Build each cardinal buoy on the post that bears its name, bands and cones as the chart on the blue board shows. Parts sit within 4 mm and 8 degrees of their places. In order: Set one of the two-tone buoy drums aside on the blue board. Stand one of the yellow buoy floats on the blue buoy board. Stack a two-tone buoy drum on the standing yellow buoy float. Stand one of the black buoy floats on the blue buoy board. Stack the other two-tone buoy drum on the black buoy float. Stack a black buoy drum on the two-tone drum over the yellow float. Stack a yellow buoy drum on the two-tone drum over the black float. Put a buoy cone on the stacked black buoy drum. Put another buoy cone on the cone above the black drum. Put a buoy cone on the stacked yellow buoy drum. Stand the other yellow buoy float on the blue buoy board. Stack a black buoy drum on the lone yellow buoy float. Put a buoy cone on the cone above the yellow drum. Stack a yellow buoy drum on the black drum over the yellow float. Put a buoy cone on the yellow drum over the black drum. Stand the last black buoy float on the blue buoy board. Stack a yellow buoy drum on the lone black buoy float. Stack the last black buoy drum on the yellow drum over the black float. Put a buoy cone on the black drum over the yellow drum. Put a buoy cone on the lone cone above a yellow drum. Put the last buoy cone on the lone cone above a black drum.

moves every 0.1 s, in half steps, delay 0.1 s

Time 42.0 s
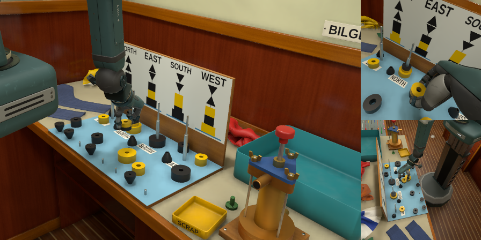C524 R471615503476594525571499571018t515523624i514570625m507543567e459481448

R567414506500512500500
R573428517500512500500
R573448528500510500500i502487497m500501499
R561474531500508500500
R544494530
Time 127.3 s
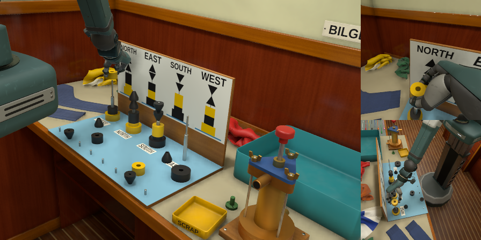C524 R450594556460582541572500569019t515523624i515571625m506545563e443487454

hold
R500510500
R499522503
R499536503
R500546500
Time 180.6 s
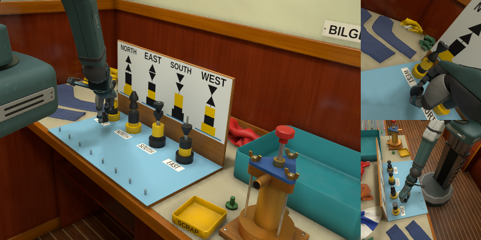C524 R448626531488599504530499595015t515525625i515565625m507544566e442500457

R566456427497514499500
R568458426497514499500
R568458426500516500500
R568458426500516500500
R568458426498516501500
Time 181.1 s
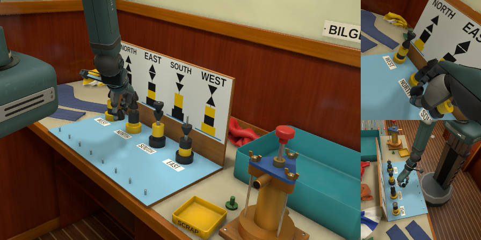C524 R465614512489599506543499590015t515525625i515565625m507544565e452482451

R568458426498518501500
R568458426500518500500
R569458425500518500500
R569458425498520501500
R570458427498520501500
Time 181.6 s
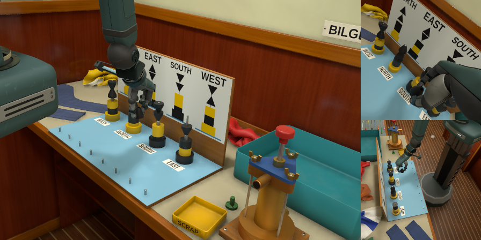C524 R482603493490599507557500582015t515525625i515565625m507544565e462468441

R572460433500520500500
R575466443499520498500
R580474466498518501500
R583484490498516501500
R583498518500510500500
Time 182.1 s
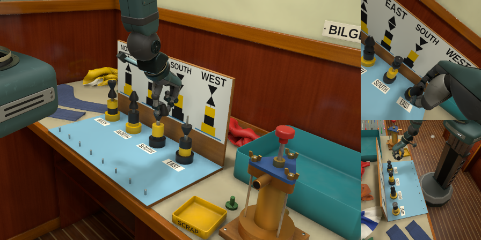C524 R501594480491599509571500570015t515525625i515565625m507544565e470459429

R577508538499506498500
R559510539500504500500
R540508532t501509498m500501500
R521504515
hold
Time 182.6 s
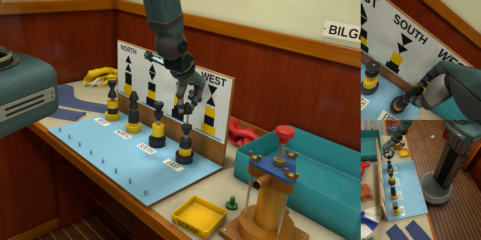C524 R516596488491599509575501567015t515525625i515565625m507544565e476465430

hold
hold
R501504502497500502500
R502510503493500504500
R502516503493500504500
R501520502
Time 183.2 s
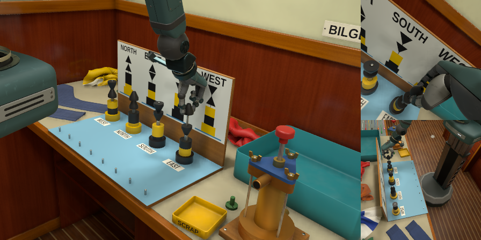C524 R517597488490599507574503567015t516525625i515565625m507545565e477466430

R500526500500500500500
R500532500
R500536500
R501532502t500506499i500494499
R500520500t500502500i500498500
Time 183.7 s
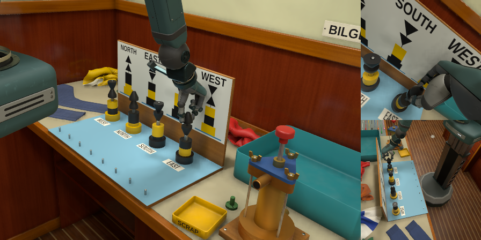C524 R517604488489599505574505567015t516525625i515565625m507545565e479472433

R500510500t500499500i500501500
Rt500497500i500504500
Rt500495500i500506500
Rt500494500i500509500m500500502
Rt500497500i500506500m499499507
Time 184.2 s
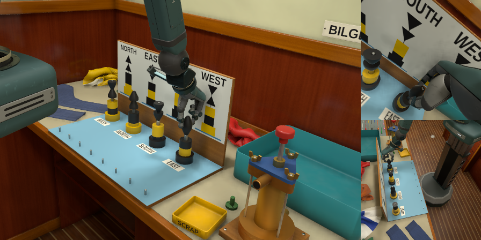C524 R517607488489599505574504567020t515521625i515569626m507545565e479475434

Rm499499508
R500496500t500501500
R500474500
R495452496t500496500i500505500m500500502
R477446477506498494500t500488500i500511500
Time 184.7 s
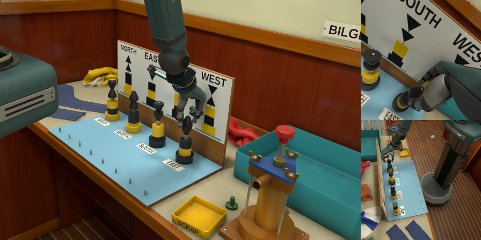C524 R517605489489599506574504567025t515519625i515575626m506544573e479473433

R456452459513496487500
R444468445519494481500
R438480440524494478500
R434488437525494476500i500501500
R435490439525494476500
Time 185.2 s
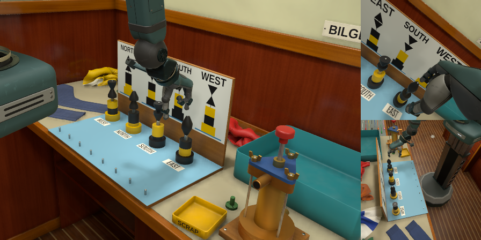C524 R507594478501598519571486569042t515507625i515585626m506544574e474462428

R446492449519494481500
R459496464513496490500
R477498481
R491502494502500499500
hold
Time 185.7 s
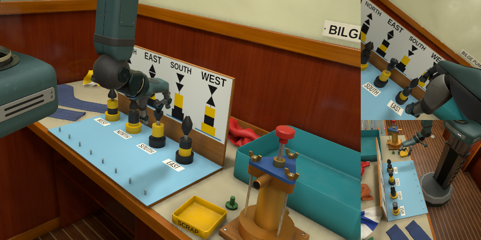C524 R495592467514593533565466568043t515507625i515586626m506544574e474464431

hold
hold
hold
hold
hold
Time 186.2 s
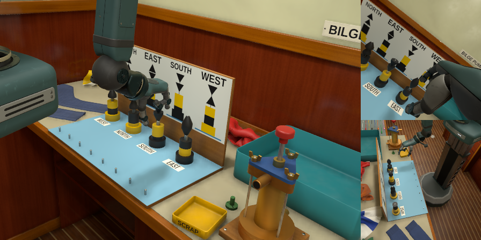C524 R495592467514593533565466568043t515507625i515586626m506544574e474465431

hold
hold
hold
hold
hold
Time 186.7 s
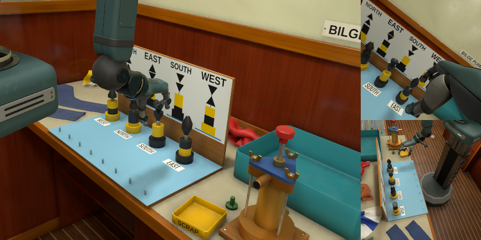C524 R495592467514593533565466568043t515507625i515586626m506544574e474465431

done
